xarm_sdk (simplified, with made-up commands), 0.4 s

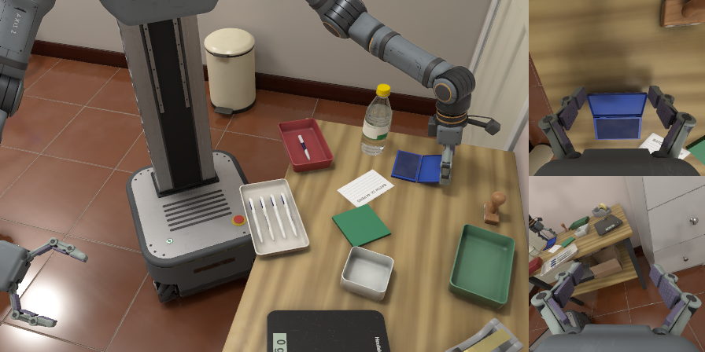R 570 -316 716, 56 78 -28, 68 -62 -40, 106. L 498 546 649, 13 14 -98, 74 -67 0, 100. Camera 1108 -155 1435, -67 25 -70, 36 93 -1
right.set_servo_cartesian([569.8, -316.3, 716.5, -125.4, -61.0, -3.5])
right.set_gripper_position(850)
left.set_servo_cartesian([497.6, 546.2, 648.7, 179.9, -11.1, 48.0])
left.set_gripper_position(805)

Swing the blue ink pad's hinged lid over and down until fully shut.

right.set_servo_cartesian([569.9, -316.3, 716.4, -125.4, -61.0, -3.5])
left.set_servo_cartesian([520.9, 571.8, 666.9, 180.1, -11.5, 48.0])
left.set_gripper_position(792)
